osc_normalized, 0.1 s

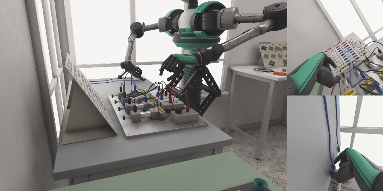R 265 -252 11, -76 5 -64, -7 -100 1, 14, tips 13 27 124, 15 68 125, 6 43 74, -10 41 66, -21 39 60. L 371 436 191, 57 -16 -81, -81 7 -59, 15, tips 15 -26 124, 15 -68 125, 6 -44 74, -10 -40 66, -21 -39 59. Base. Camera 698 1172 365, -28 -91 -31, -95 30 0

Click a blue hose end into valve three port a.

[0.000, 0.000, 0.000, 0.000, 0.000, 0.000, 0.98, -0.001, 0.033, -0.010, 0.003, -0.033, -0.009, 0.001, 0.000, -0.009, 0.000, 0.000, -0.010, -0.004, 0.002, -0.007, 0.000, 0.000, 0.000, 0.000, 0.000, 0.000, 0.70, 0.000, 0.000, 0.000, 0.000, 0.000, 0.000, 0.000, 0.000, 0.000, 0.000, 0.000, 0.000, 0.000, 0.000, 0.000, 0.000, 0.000, 0.000]
